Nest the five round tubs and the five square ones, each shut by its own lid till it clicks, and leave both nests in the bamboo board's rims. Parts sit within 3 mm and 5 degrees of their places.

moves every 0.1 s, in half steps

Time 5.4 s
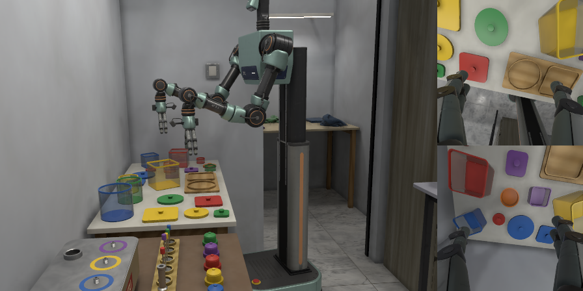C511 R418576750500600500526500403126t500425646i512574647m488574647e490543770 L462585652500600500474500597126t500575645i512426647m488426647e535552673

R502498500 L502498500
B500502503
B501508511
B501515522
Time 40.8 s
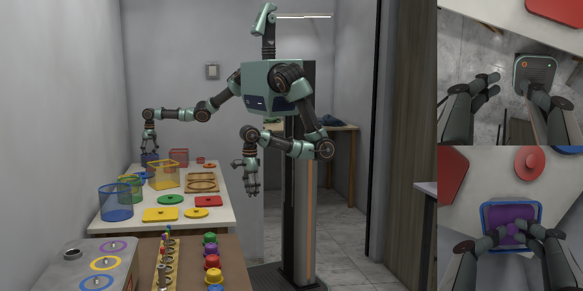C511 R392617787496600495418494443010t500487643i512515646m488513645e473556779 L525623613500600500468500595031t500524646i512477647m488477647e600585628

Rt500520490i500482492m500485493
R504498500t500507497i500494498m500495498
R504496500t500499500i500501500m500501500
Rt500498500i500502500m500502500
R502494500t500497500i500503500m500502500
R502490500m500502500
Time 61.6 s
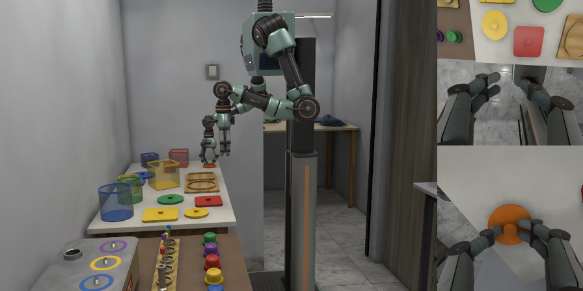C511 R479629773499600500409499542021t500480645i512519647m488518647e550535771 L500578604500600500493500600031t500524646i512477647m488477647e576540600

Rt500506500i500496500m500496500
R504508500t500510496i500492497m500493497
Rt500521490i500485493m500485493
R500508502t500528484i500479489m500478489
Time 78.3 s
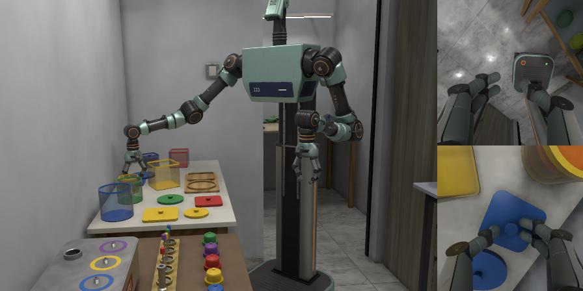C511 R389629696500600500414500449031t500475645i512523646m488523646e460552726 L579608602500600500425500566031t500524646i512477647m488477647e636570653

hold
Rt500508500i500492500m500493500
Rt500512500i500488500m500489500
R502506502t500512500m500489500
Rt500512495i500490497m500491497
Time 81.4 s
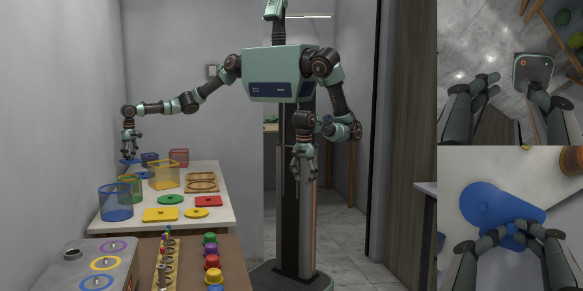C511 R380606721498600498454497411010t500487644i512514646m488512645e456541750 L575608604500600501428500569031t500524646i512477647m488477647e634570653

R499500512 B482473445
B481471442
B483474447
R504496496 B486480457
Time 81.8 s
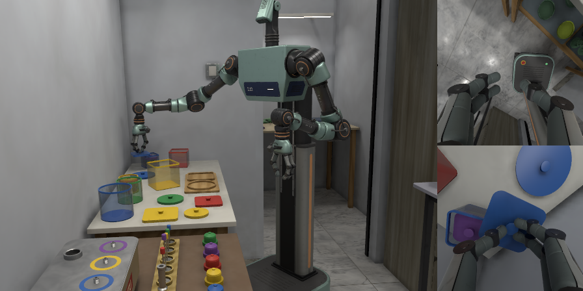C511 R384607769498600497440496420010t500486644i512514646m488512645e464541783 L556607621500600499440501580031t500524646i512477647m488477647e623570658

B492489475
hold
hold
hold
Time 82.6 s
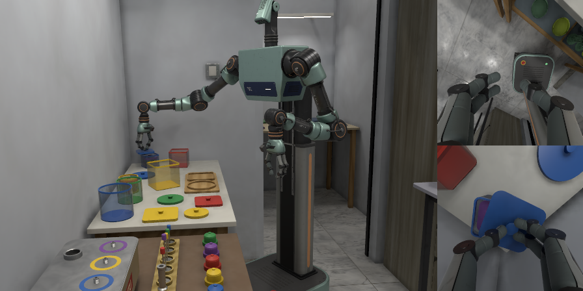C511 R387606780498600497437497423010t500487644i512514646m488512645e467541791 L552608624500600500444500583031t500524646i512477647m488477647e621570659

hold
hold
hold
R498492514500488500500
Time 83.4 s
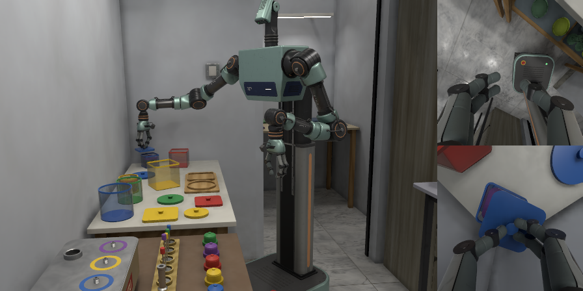C511 R385604785499600497450497413010t500487644i512514646m488512645e465539791 L552608624500600500444500583031t500524646i512477647m488477647e621570659

hold
R502496500500500502500
hold
R504498500
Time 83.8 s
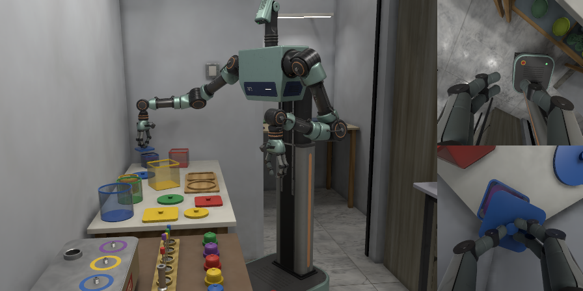C511 R385604786498600497454496411010t500487644i512514646m488512645e465538791 L552608624500600500444500583031t500524646i512477647m488477647e621570659

R506498499
R518504502500502500500
R532512502500504500500
R533520504500504500500
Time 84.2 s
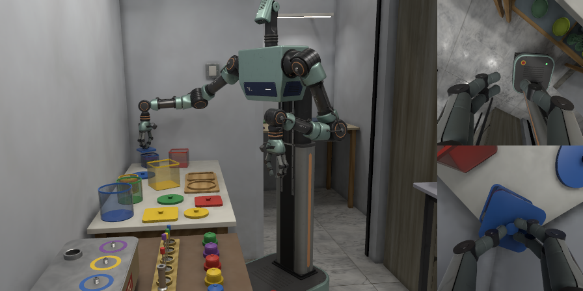C511 R388606786498600497452497412010t500487644i512514646m488512645e468539795 L552608624500600500444500583031t500524646i512477647m488477647e621570659

R527524503500504500500
R516522500
R506518499
R504514498i500476488
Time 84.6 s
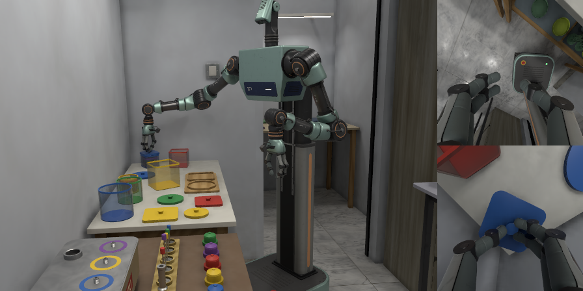C511 R392611787498600497451497413010t500487644i512514646m488512645e471540797 L552608624500600500444500583031t500524646i512477647m488477647e621570659

R502512498
R502506500500500500500
hold
hold
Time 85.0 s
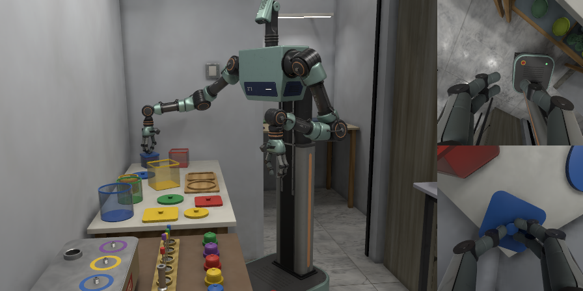C511 R392613787498600497451497413010t500486644i512514646m488512645e471541795 L552608624500600500444500583031t500524646i512477647m488477647e621570659

hold
R504508502
R504516502
R504522500
R502528500
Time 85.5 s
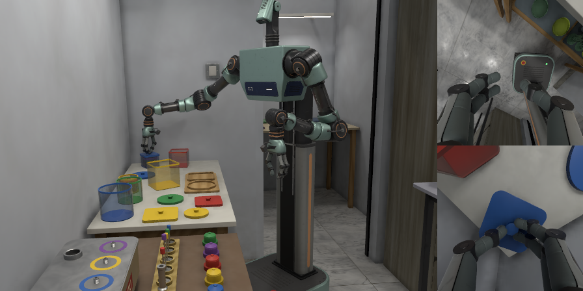C511 R392613787498600497451497413009t500487643i512514646m488512645e470541795 L553608624500600500444500583031t500524646i512477647m488477647e621570659

R502528500t500526485i500478490
R502528502
hold
hold
R502514502
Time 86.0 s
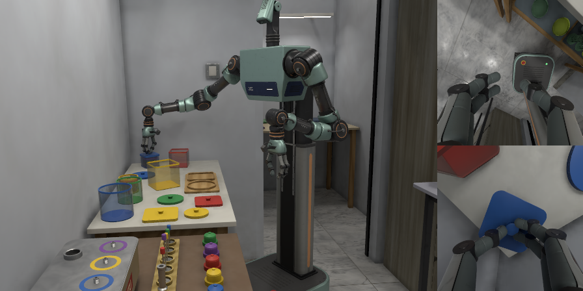C511 R392613787498600497451497413009t500487643i512515645m488512645e470542794 L553608624500600500444500583031t500524646i512477647m488477647e621570659

R502502502
R502492500500502498500
R504482498500504500500
R503468494500510502500
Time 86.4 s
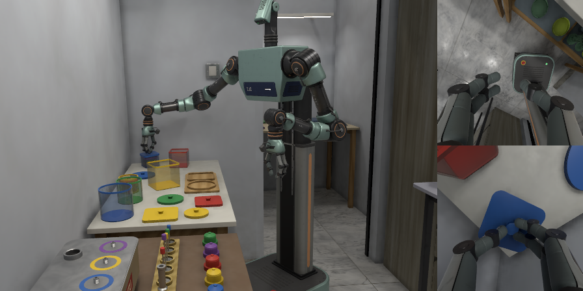C511 R391611786499600497449497414009t500487643i512515646m488512645e471541796 L552608624500600500444500583031t500524646i512477647m488477647e621570659

R502458486498514502500
R501458474498518502500
R498460466498522502500
R498464462498522502500
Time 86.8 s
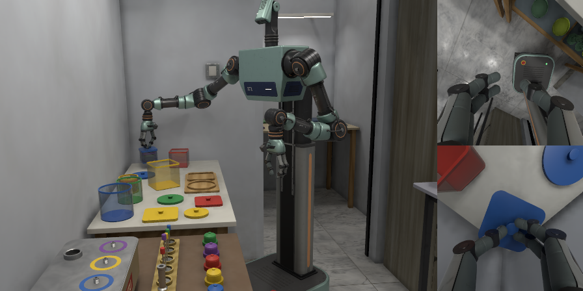C511 R391603780496600496437495423009t500487643i512515646m488512645e471539798 L552608624500600500444500583031t500524646i512477647m488477647e621570659

R498472464498518502500
R499478472498514502500
R502482480498510502500
hold
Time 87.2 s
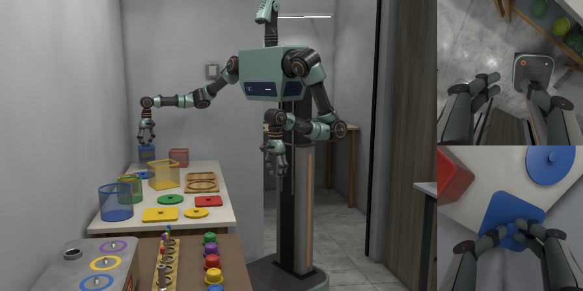C511 R390599775494600496430493429009t500487643i512515646m488512645e471539797 L552608624500600500444500583031t500524646i512477647m488477647e621570659

hold
R502496500
hold
hold
hold
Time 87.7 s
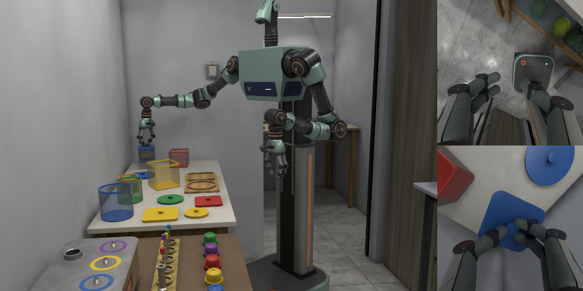C511 R390599775495600496430493429009t500487643i512515646m488512645e470539797 L552608624500600500444500583031t500524646i512477647m488477647e621570659

hold
R504496500
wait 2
R504494500
R504486500e498490498 L502490500e498490500
R502470500e498476496 L504472500e498474500
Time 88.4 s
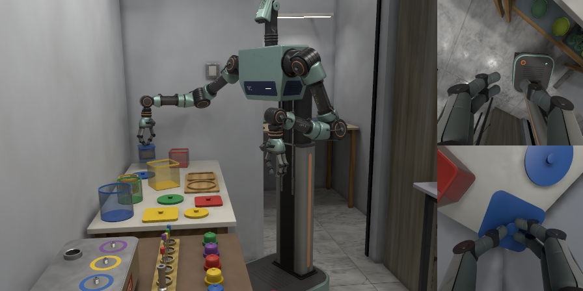C511 R390597775495600496430493429009t500487643i512515646m488512645e471538798 L552606624500600500444500583031t500524646i512477647m488477647e621569659

R502456500e498462498 L504458500e500462498
R504446500e498456500 L504450500e500458496
R504446500i500477489e498456500 L502450500e498460496
R504454500e500460498 L502458500e498462500
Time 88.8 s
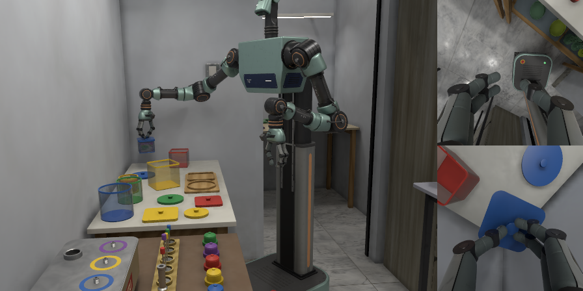C511 R390587775495600496430493429009t500487643i512515646m488512645e470529798 L552595624500600500444500583031t500524646i512477647m488477647e621560658

R504466500e499466494 L502470500e499460506
Re501482494 L502486500e501472506
hold
L504500500
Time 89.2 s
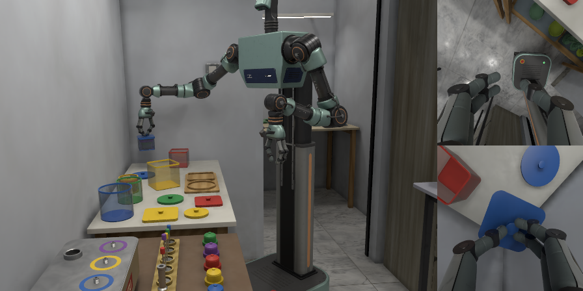C511 R390585775495600496430493429009t500487643i512515646m488512645e471524797 L552593624500600500444500583031t500524646i512477647m488477647e621555659

hold
hold
hold
B500502497
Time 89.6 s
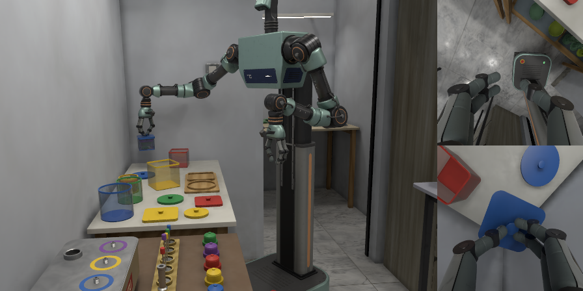C511 R390584775494600496430493429009t500487643i512515646m488512645e471524798 L552593624500600500444500583031t500524646i512477647m488477647e621555659

B498512487
B496528471
B495543455
B495551446
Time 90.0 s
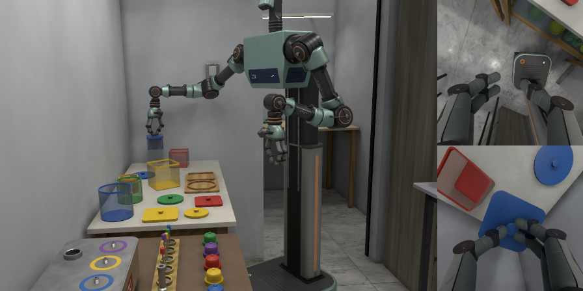C511 R406585784494600496423493437009t500487643i512515646m488512645e485524798 L551593617501600499452501588031t500524646i512477647m488477647e624555646

R511486489 B495554444
B495550447
B495541455
B497527469
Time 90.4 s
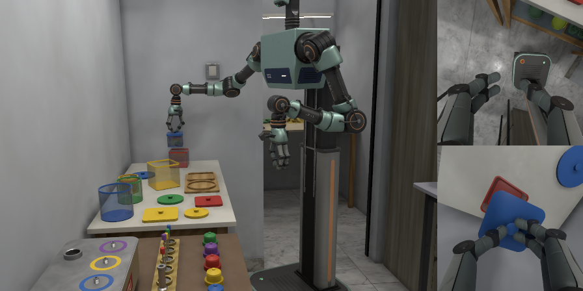C511 R432583789493600498414493449009t500487643i512515646m488512645e513524792 L551593603500600501466499594031t500524646i512477647m488477647e625555622

B499511487
hold
hold
hold
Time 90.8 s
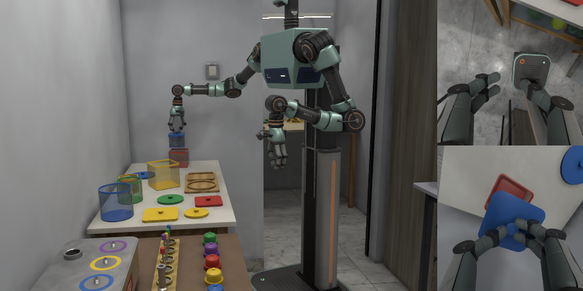C511 R433585791494600497414493450009t500487643i512515646m488512645e517524792 L549593603500600500467500595031t500524646i512477647m488477647e625555619

hold
hold
hold
hold
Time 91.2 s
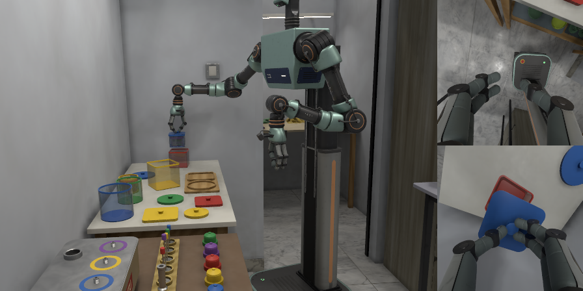C511 R433584791493600497414493450009t500487643i512515646m488512645e517524792 L550593603500600500467500595031t500524646i512477647m488477647e625555618

hold
hold
hold
hold
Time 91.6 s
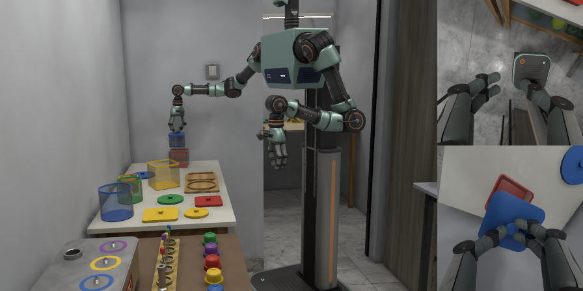C511 R433584791494600497414493450009t500487643i512515646m488512645e517524792 L550593603500600500467500594031t500524646i512477647m488477647e625555619

R497494492500504500500
R491496489500510500500
R484498486500512500500
R487498487500510500500
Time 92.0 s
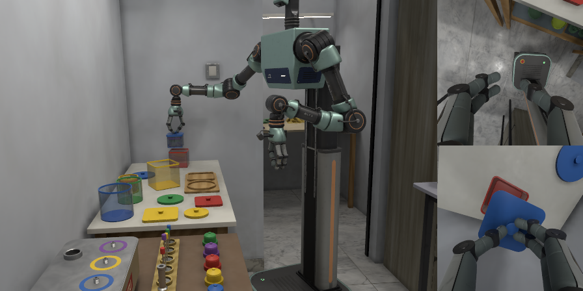C511 R430584789494600497410493456009t500487643i512515646m488512645e514526789 L550593603500600500467500595031t500524646i512477647m488477647e625555619

R493496493502508500500
hold
hold
hold
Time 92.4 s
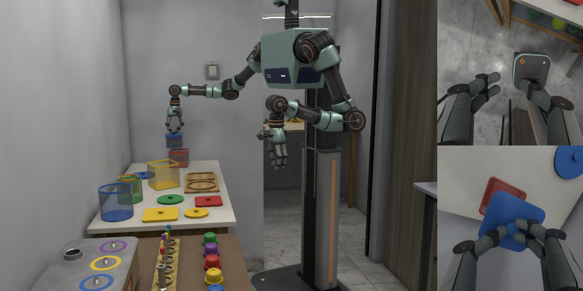C511 R429584788494600498409494458009t500487643i512515646m488512645e513526787 L550593603500600500467500594031t500524646i512477647m488477647e625555619

hold
hold
R511496493
R523498487498498502500
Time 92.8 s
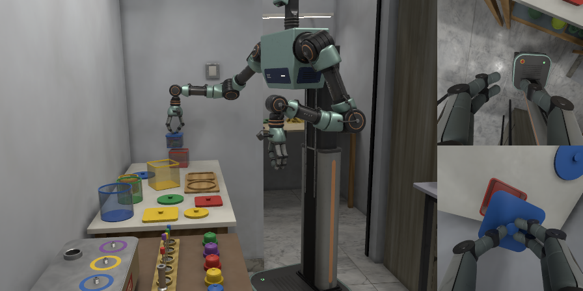C511 R430584788494600498409494458009t500487643i512515646m488512645e514526788 L550593603500600500467500595031t500524646i512477647m488477647e625555619

R529502487
R529510487498498500500
R521524490
R511540493498500500500t500525486i500476488
